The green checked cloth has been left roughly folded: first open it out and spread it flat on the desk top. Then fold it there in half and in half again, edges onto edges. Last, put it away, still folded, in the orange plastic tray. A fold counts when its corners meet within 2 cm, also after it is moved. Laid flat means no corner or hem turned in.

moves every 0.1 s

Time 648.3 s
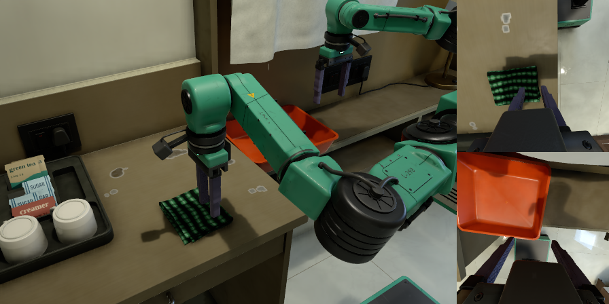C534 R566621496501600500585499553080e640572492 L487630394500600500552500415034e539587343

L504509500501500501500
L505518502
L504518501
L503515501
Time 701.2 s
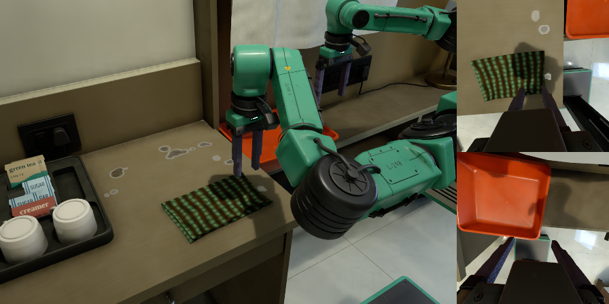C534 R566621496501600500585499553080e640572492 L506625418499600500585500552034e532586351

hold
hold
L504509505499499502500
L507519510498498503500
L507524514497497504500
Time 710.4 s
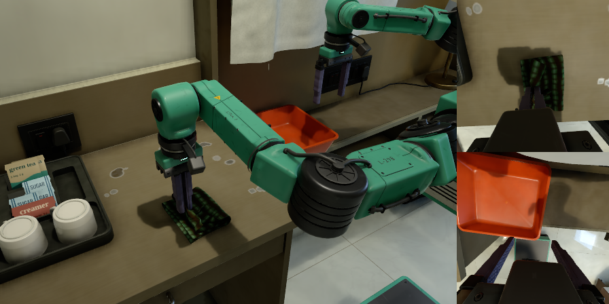C534 R566621496501600500585499553080e640572492 L473638400501600501583499556006e531586352

L494512495
L499504499
hold
hold
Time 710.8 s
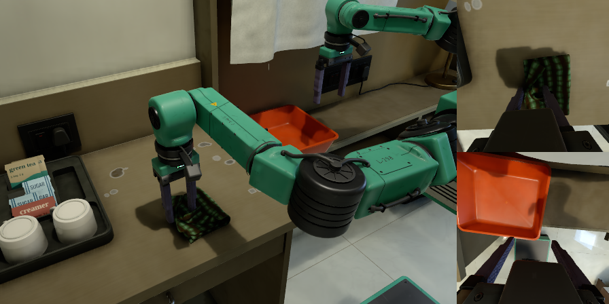C534 R566621496501600500585499553080e640572492 L472640400500600500583500556040e530586353

hold
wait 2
L493499494
L486499489
L483499487
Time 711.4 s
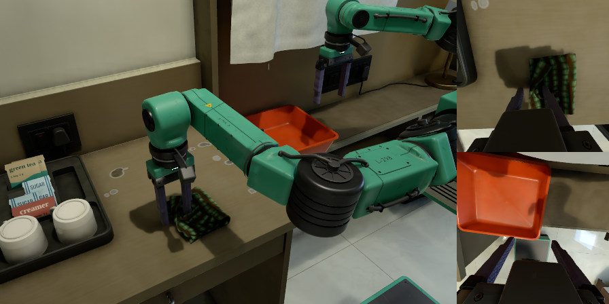C534 R566621496501600500585499553080e640572492 L469640397500600500583500556040e530587354

L483496488
L490485493
L500474499500499501514
L517472509
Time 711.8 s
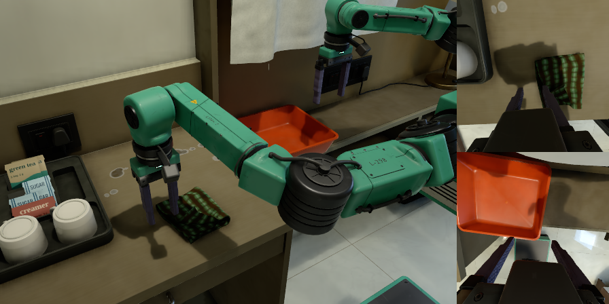C534 R566621496501600500585499553080e640572492 L464635394500600501583500556048e528589357

L532476516500500501521
L541481518e509494486
L542487516500500500507e509496487
L534491513
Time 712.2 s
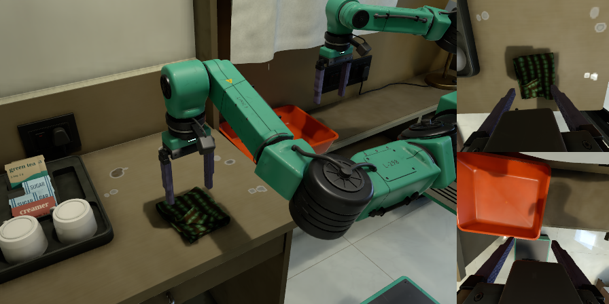C534 R566621496501600500585499553080e640572492 L479626402498600500582502557076e532586351

L524494509
L514497505
L507499502
L503499500
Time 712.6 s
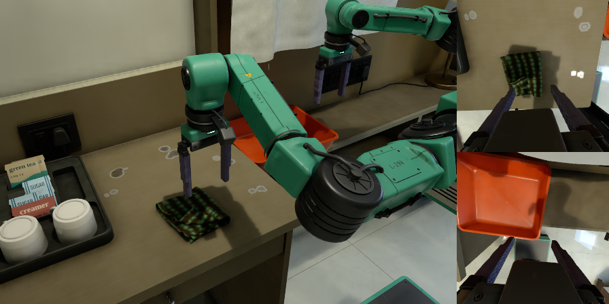C534 R566621496501600500585499553080e640572492 L486625404499600500582501557076e533585349

hold
hold
L498504503500509500485
L495509508500518500461
L491514512500525500500
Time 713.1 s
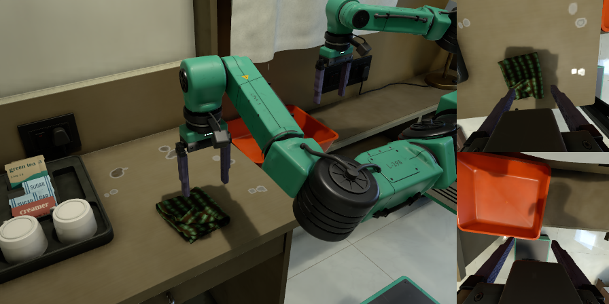C534 R566621496501600500585499553080e640572492 L485627406499600500589500545065e532586351

L489516513500529500460
L490516512500529500479
L492515510500526500489
L495517504500516501500
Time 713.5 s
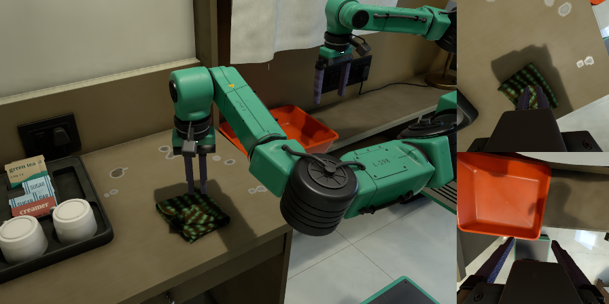C534 R566621496501600500585499553080e640572492 L480634411501600500600499504014e528589356

L499518498500507501500
L500512488
L501506480
L501502476
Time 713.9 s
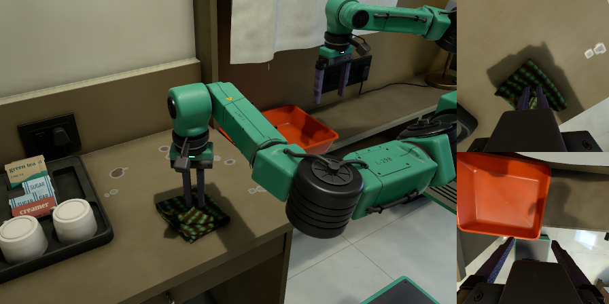C534 R566621496501600500585499553080e640572492 L479640407500600500600500498014e530587352

L501500474
L500499473
L500499472
L501498472
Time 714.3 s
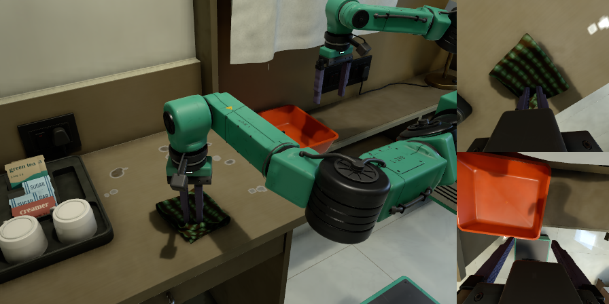C534 R566621496501600500585499553080e640572492 L479641395500600500600500498014e536583346

L501498472
L500498473e510499490
L501496475500500500504e508500492
L502485484500498500500e506497495
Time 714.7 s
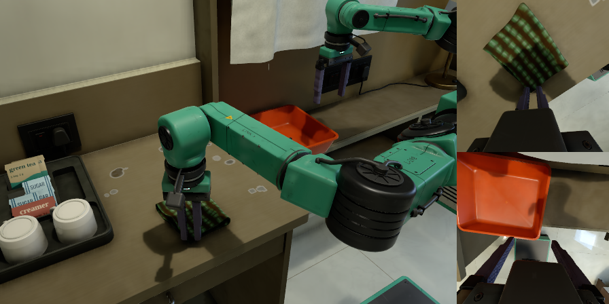C534 R566621496501600500585499553080e640572492 L479640384500600501600500498014e541581341

L503475495499494500528
L507474516499484500500
L511479533500474500523
L513483540500469501500
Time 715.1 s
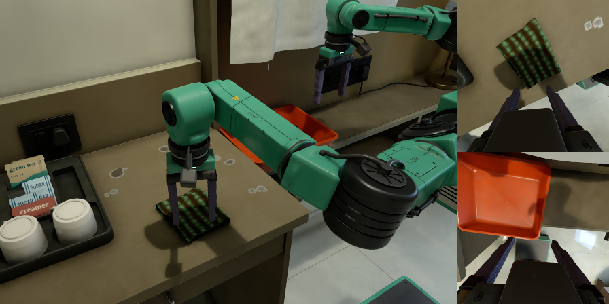C534 R566621496501600500585499553080e640572492 L481630389500600500598500521065e540580343

L513485539501470501511
L511488530501477500500
L507491520501484500500
L504495511500491500500
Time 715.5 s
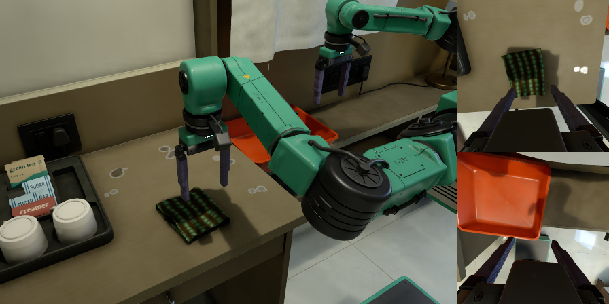C534 R566621496501600500585499553080e640572492 L485625403498600500584501554076e534583348

hold
L502499501501499500500
hold
L501499500500500500500
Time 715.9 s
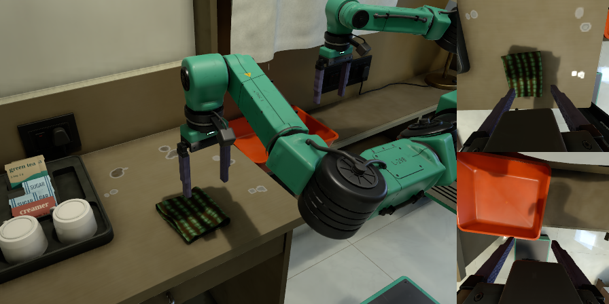C534 R566621496501600500585499553080e640572492 L485625404498600501582501557076e534583348

hold
hold
R505499499 L501504502503500503493
R510499497 L502510504506500507481
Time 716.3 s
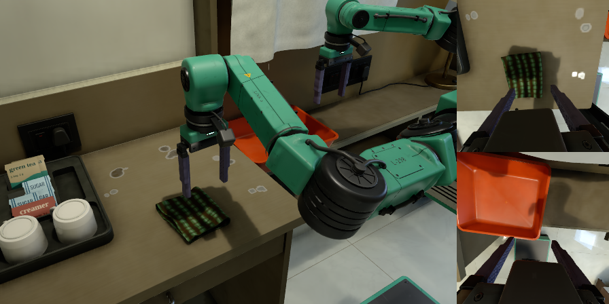C534 R567621496501600500585499553080e640572492 L485626405497600502582501557076e535582348

R513499496 L502514505508500510500
R515499496 L501516507509500512490
R515499497 L501517508509500512500
R515499496 L501516507509501510500
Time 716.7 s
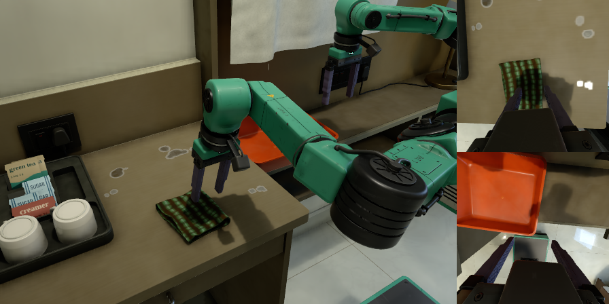C534 R572621495500600500585500553080e646572495 L485633407480597514581508558047e543578340

R517499495 L501515504506500507500
R518499495 L502513502503500504500
R519500496 L502513501
R520500495 L501512500501500500497
